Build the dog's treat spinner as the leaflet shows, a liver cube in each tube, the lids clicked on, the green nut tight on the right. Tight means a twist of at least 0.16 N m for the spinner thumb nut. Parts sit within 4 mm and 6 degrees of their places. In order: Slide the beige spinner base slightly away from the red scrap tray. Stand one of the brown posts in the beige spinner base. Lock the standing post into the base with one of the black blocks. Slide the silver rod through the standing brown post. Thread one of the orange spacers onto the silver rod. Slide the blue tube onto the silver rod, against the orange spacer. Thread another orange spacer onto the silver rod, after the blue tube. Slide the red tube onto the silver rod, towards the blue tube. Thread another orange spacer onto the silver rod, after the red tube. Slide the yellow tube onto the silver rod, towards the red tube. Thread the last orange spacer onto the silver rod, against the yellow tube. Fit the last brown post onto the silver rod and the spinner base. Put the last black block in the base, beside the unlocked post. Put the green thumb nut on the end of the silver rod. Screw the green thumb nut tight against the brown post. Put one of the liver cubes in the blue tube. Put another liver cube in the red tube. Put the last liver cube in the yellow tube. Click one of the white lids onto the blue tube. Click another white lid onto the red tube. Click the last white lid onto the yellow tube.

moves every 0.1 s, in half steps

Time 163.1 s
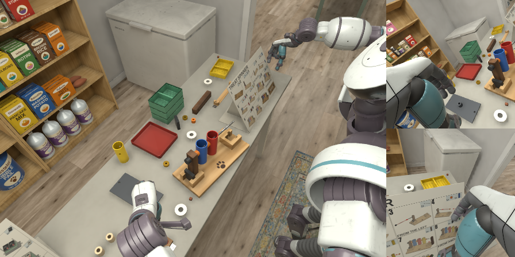C549 R599714547474594477472515595046t521512653i521603655m508554593e731660492 L459687335495598521532521408047t521476653i533409655m509408655e536663212

R553542587513504501500e515510483
R544554588511502502500e502502496
R537562588510502501500e494498506
R523560589510502501500e481494519
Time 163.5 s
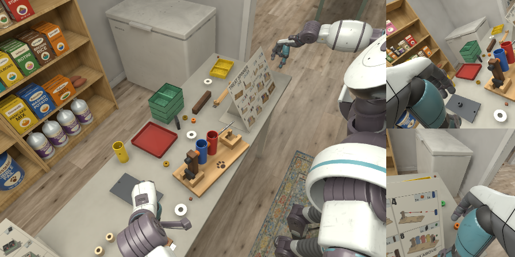C549 R610725568473595486473507596046t521512653i521603655m508554593e732661491 L459687335495598521532521408047t521476653i533409655m509408655e536662212

R514568586509502499500
R507574583508500497500
R503582579508500497500
R497584573506498498500
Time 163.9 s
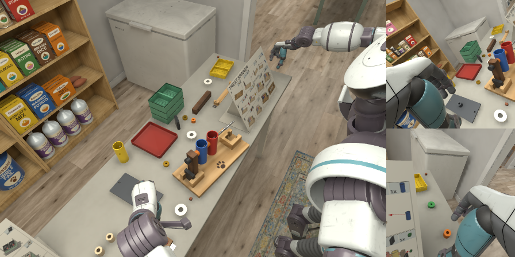C549 R612740585474596490473503596046t521512653i521603655m508554593e724657499 L459687335495598520532521408047t521476653i533409655m509408655e536662212

R493584568506498498500
R492572555
R493556538504500500500
R496530519
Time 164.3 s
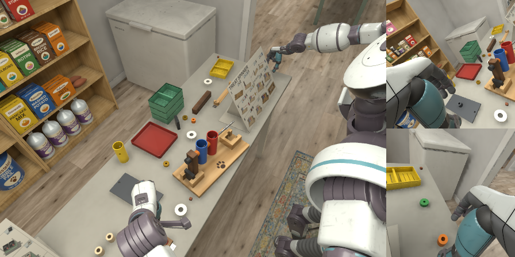C549 R611755597475597492472501596046t521512653i521603655m508554593e712653508 L459687336495598520532521408047t521476653i533409655m509408655e536662212

hold
R497500499
R499500498
hold
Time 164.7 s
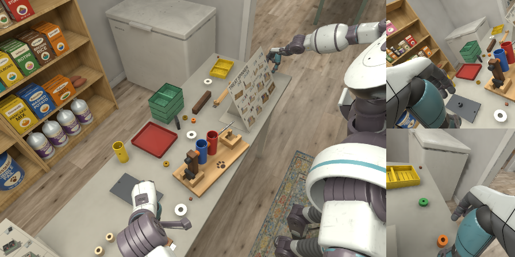C549 R611756598475597493472500596046t521512653i521603655m508554593e710652509 L459687335495598521532521408047t521476653i533409655m509408655e536662212

hold
R498500501
Re496494505
hold
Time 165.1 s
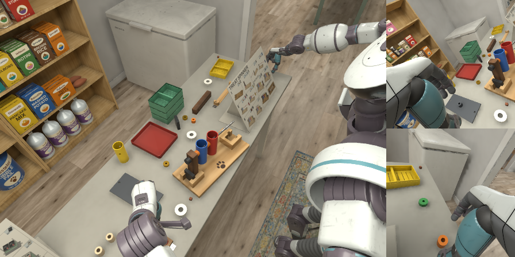C549 R611756598475597493472500596046t521512653i521603655m508554593e710652509 L459687335495598521532521408047t521476653i533409655m509408655e536662212

hold
hold
Re499494503
hold
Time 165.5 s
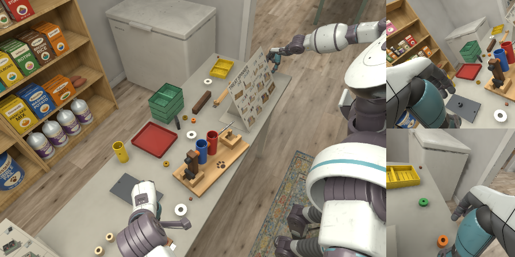C549 R611756598475597493472500596046t521512653i521603655m508554593e710651509 L459687335495598521532521408047t521476653i533409655m509408655e536662212

hold
R503500501
hold
R500498500e501498502
